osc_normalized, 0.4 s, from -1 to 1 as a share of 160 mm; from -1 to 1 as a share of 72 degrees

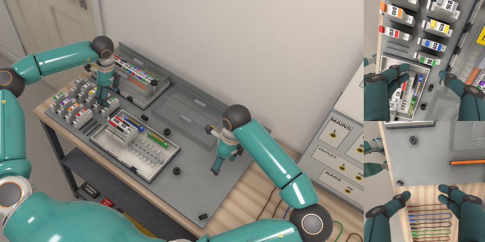R 431 -253 188, 1 0 -100, 96 -28 1, 55, tips 0 -37 146, 12 36 147, -12 36 147. L 584 220 125, -1 0 -100, 100 -4 -1, 59, tips 0 38 145, 12 -38 147, -12 -38 147. Base. Camera -137 -274 1126, 57 17 -80, 35 -94 6

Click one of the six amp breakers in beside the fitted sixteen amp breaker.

[0.000, 0.000, 0.000, 0.000, 0.000, 0.000, 0.12, 0.000, 0.000, 0.000, 0.000, 0.000, 0.000, 0.000, 0.000, 0.000, 0.035, 0.047, -0.107, -0.002, 0.003, -0.001, 0.06, 0.000, 0.000, 0.000, 0.000, 0.000, 0.000, 0.000, 0.000, 0.000, 0.000, 0.000, 0.000]
